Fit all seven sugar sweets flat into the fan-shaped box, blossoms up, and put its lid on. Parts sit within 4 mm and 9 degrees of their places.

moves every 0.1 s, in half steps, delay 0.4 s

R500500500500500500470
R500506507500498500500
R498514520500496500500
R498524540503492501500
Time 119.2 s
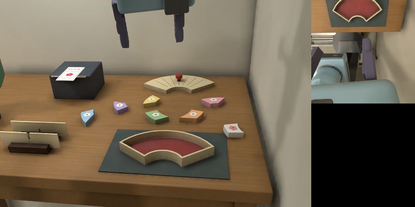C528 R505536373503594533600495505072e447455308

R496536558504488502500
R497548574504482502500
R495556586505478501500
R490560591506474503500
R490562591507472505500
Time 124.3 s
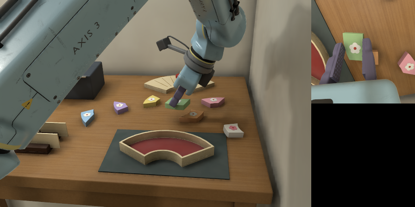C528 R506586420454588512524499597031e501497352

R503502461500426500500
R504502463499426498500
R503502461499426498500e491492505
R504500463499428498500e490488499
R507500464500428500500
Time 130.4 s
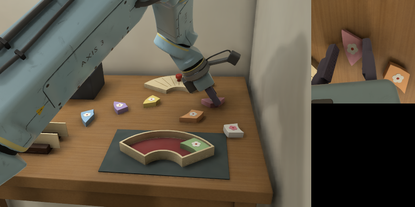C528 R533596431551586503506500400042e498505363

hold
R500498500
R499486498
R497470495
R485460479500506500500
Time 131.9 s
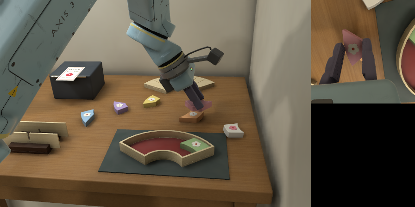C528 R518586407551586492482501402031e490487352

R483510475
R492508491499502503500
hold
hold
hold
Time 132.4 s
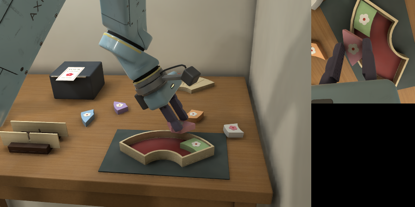C528 R507587388548586483465501406031e486480346

R497502499
R497506499500498500500
R498506501
R500506500500498500500
R500508500
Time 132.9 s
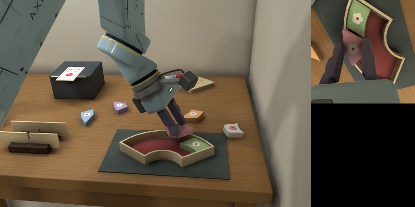C528 R506588387547586482464500407031e486480346

R500510500
R500510500
R500508500
R501508502
R503506501499502498500
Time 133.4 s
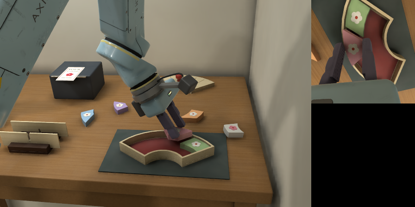C528 R505590387547586482465500406031e486480347

R503504501
R502502499500502500511
hold
hold
hold
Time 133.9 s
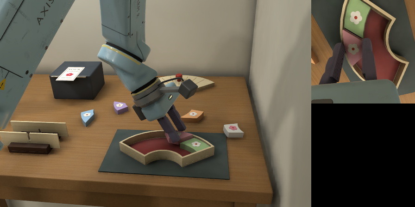C528 R506592387548586482464500407031e487482349

hold
hold
R494488506500494500500
R486478515500486500500
R470480529501466502500e484486493
R455488542501446502500e482488497
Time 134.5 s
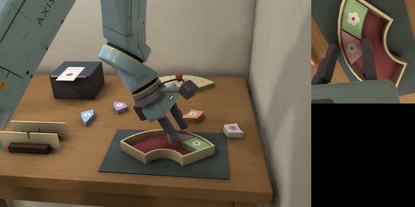C528 R506593387547586482464500407042e487482349

R448494546501436502500
R447496549501430502500
R451498547501430502500
R453500543501430502500
R453500543499430503500e501498495
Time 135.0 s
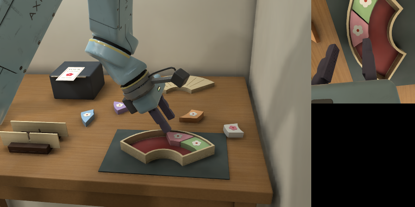C528 R500589392550586494487500401042e484479348

R452500541499428503500e506500494
R454500540499430503500e507500496
R453500539498430501500e506502499
R451502540498430501500
R449500539499430503500
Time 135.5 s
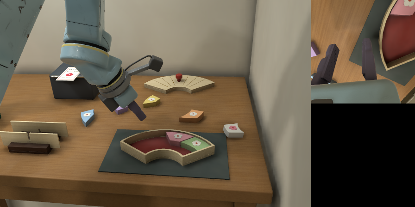C528 R485588405542587526552500415042e480477348

R445500541501428502500
R449500539500432500500
R459500533498448501500e477500520
R468500525498464501500
R476502519500472500500e484502516
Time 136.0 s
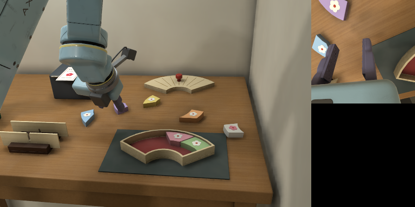C528 R473589415519588543592500461042e481478348

R474502520500472500500e512512509
R478504518500474500500e537524504
R480508514500476500500e546530503
R488506507500484500500e532522503
R495504503
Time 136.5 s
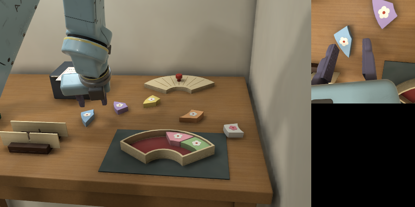C528 R461589424494589546599500513042e476478353

hold
hold
R502500499
hold
R499504498
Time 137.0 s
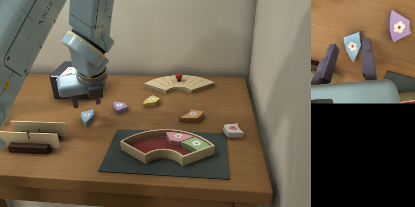C528 R456590427487589544596500529042e483483354

R495512496
R493518492497498499500
R494518494e492504514
R498520497e492506514
R495520499e498510513
R496516498e505510509
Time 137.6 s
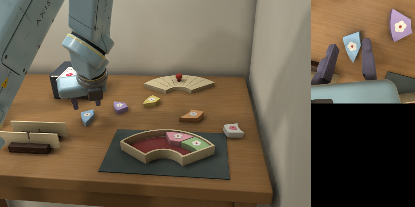C528 R456592426487589544596500529042e481483355

hold
R500502500500498500488
R500500500
hold
hold
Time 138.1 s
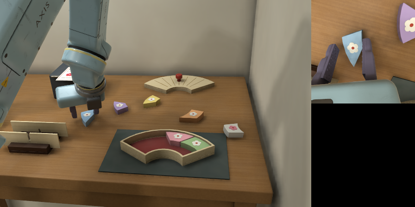C528 R455596425487589543595500530042e481485358

R500494500500502500497
R503476501e502488483
R509464495500510500500e497478471
R524464481500528500500e485468467
R532466472500540500500e479462464
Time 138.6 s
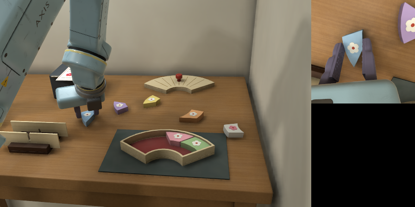C528 R455597425486589542595500531031e480485359

R541474467500548500500e487470466
R544486465500552500500e500482472
R544494465500554500500
R549496460500560500500
R554500453500570500500
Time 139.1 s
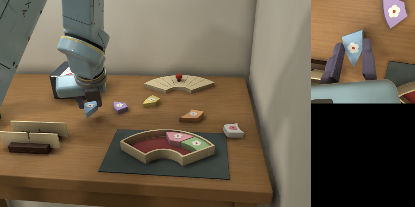C528 R459588422495589544599500512031e478478351

R559500450499576498500
R559500450499578498500
R558500448500578500500e500498493
R559500443500578500500e507500492
R559502443497574499500
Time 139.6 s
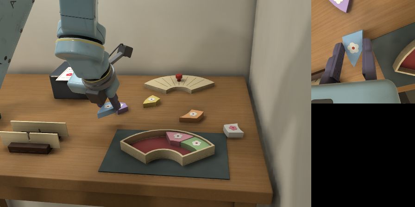C528 R473586411519589541590500457031e478474345

R556502445497566499500
R546506455500552500500
R531510470500536500500
R515508487500518500500
hold
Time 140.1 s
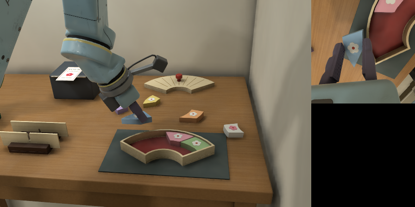C528 R489586396542589517538500408031e478473343

hold
hold
R497504499
R495508499500498500500
R496508500
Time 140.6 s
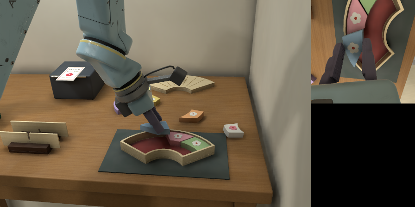C528 R497588389545589505510500400031e481474342

R497508499500498500500
R499508498
R500510500
R500512500
R500510500
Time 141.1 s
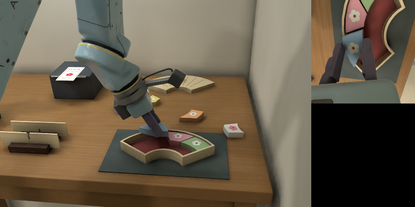C528 R496589389545589505511500401031e481475343

R501508502500502500500
R502506503
hold
R500500500500500500511
hold
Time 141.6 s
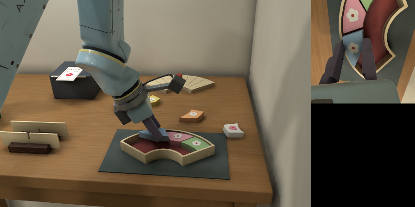C528 R496592389545589505512500401031e482476345

R500502500
hold
hold
hold
R508488507500496500500
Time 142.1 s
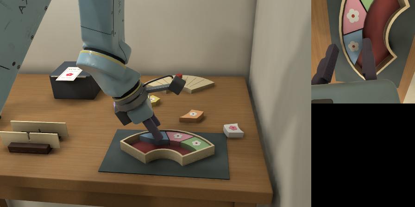C528 R496593389545589505511500401042e482477346

R519476517500490500500
R542478536501472497500e514498480
R560488555501452497500
R573496566501436497500
R575498570501428497500
R570500566502436499500
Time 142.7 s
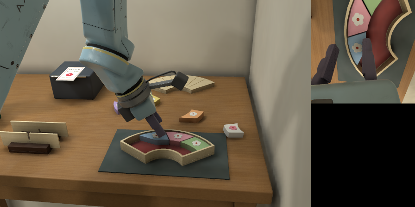C528 R498590391545589506514500401042e482476344

R563502556503448498500
R544506539503462498500
R525510523502476499500
R511506512
hold
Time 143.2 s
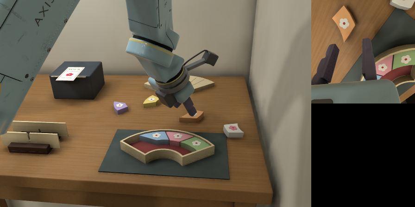C528 R516589409536588530564499423042e492481341

hold
hold
R493508504499498503500
R488516507499496503500e510512506
R491520508e509514508
